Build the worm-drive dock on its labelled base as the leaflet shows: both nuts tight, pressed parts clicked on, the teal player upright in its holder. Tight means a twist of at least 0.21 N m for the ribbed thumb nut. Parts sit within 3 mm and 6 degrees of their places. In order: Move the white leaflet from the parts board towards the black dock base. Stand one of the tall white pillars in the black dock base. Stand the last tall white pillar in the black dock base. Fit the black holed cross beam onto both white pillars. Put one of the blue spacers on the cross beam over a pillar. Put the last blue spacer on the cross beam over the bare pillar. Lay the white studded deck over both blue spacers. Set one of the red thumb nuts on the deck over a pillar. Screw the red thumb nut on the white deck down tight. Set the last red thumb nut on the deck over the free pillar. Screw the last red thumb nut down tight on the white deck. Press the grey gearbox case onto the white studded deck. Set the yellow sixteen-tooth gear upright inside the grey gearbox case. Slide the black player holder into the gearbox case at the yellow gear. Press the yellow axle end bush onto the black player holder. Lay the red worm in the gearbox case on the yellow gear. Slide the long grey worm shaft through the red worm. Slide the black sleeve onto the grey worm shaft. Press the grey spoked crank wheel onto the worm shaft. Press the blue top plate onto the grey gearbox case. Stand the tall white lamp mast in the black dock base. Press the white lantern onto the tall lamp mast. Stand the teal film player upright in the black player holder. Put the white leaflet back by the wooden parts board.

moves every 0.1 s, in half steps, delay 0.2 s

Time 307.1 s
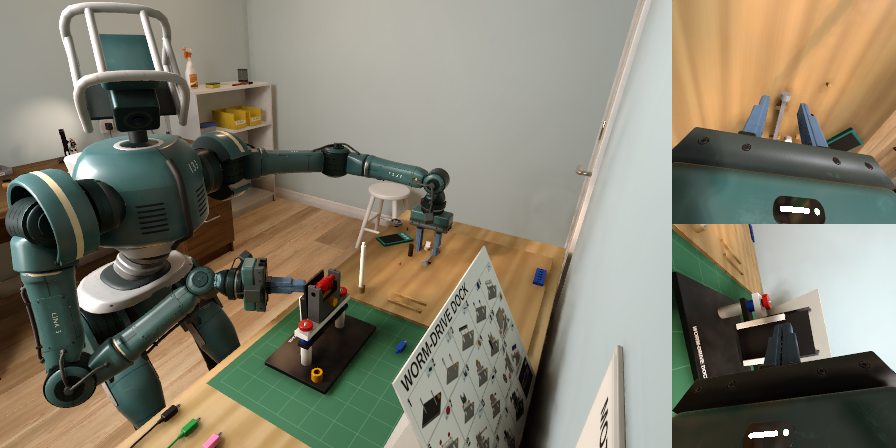C525 R486623436600501498500400499000e374655399 L570643513500600500416500553040e502584543

L496532498
L496538500501498503500
L497538501
L500534500
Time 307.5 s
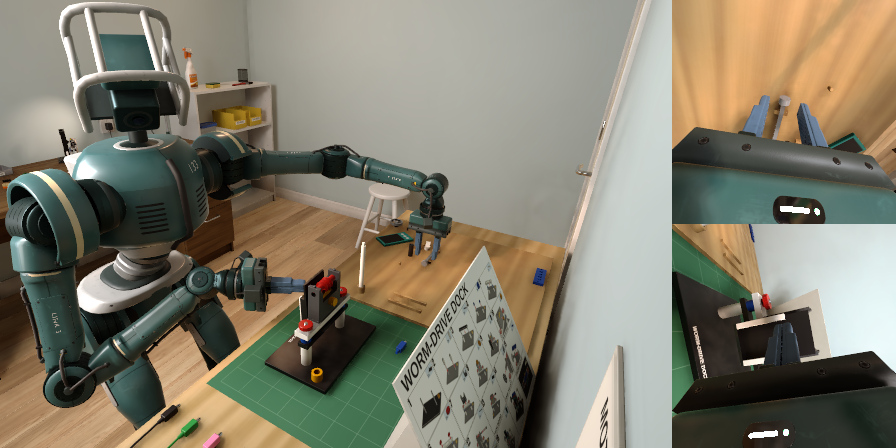C525 R486623436600501498501400499000e374655399 L570647513500600500415500553040e501586543

L500528500
L499516497
L498506499
L500500500
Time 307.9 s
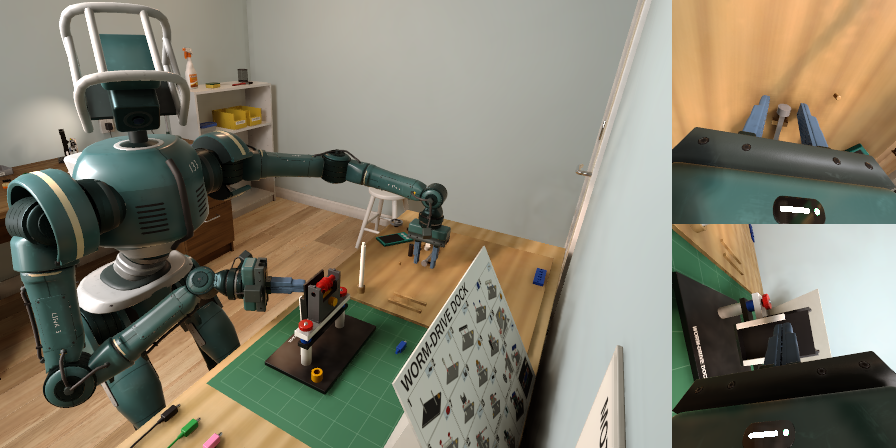C525 R486623436600501498501400499000e374655399 L570654513499600501415499552040e502589541

L502500501500500500460
hold
hold
hold
